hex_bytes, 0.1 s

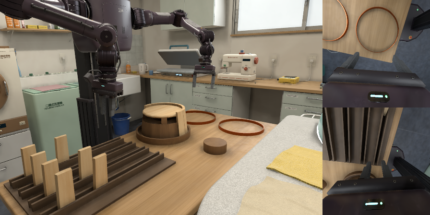R -213 235 832, -10 99 5, -89 -11 43, 30. L 239 229 1315, -12 98 -18, -84 0 55, 100. Base. Camera 401, -1 26 97, 100 3 0

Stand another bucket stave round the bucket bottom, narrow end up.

8528348148017E68E3B9E8078037FE800800800167800800800
